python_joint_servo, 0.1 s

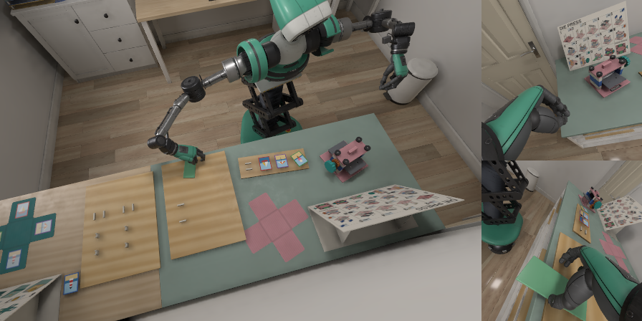R joints -25 79 51 56 112 -106 -100, 320 -648 26, 1 1 -100, 41 91 1, 67, tips 14 5 124, 24 88 125, 6 87 125, -10 40 64, -21 39 59. L joints 102 81 -59 121 93 -78 48, 476 252 213, 0 -31 -95, -100 0 0, 0, tips 13 -43 124, 24 -50 125, 6 -53 125, -10 -41 60, -21 -40 55. Torso joints 175. Base. Camera 881 -622 1021, -40 16 -90, 44 90 -4
right.servo_j([-0.433, 1.384, 0.896, 0.983, 1.963, -1.850, -1.753])
right.gripper.move(0.067)
right.move_thumb(0.014, 0.005, 0.124)
right.move_index(0.024, 0.088, 0.125)
right.move_middle(0.006, 0.087, 0.125)
right.move_ring(-0.010, 0.040, 0.064)
right.move_little(-0.021, 0.039, 0.059)
left.servo_j([1.782, 1.411, -1.026, 2.103, 1.622, -1.367, 0.837])
left.gripper.move(0.000)
left.move_thumb(0.013, -0.043, 0.124)
left.move_index(0.024, -0.050, 0.125)
left.move_middle(0.006, -0.053, 0.125)
left.move_ring(-0.010, -0.041, 0.060)
left.move_little(-0.021, -0.040, 0.055)
torso.move(0.175)
base.move(0.000, 0.000, 0.000)

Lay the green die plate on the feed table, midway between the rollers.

right.servo_j([-0.433, 1.388, 0.884, 0.970, 1.973, -1.848, -1.762])
right.gripper.move(0.073)
right.move_thumb(0.014, 0.001, 0.124)
right.move_middle(0.006, 0.088, 0.125)
right.move_ring(-0.010, 0.040, 0.065)
left.servo_j([1.783, 1.408, -1.026, 2.103, 1.621, -1.369, 0.839])
left.move_thumb(0.013, -0.047, 0.122)
left.move_index(0.024, -0.049, 0.125)
left.move_middle(0.006, -0.051, 0.125)
